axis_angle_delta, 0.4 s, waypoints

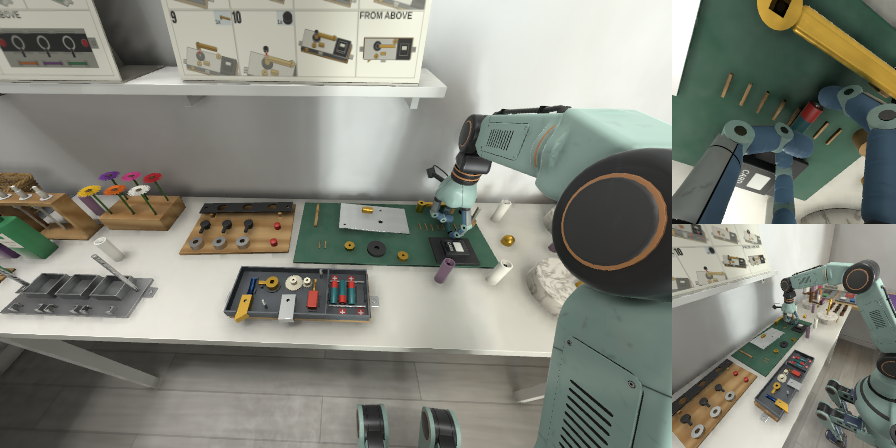R 557 -60 25, 0 0 -100, 1 -100 0, 51, tips 0 18 120, 36 21 147, -36 21 147. Base. Head 3 45. Camera 104 214 468, 70 3 -71, 5 -100 0

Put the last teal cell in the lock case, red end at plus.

position: 0.0 0.0 0.1; rotation: -0.61 0.55 0.58 0.8; gripper: 2.9; thumb: 0.0 0.0 -0.1; index: -1.2 -0.7 0.0; middle: 0.9 -0.5 0.0
base: 0.0 0.0 0.0
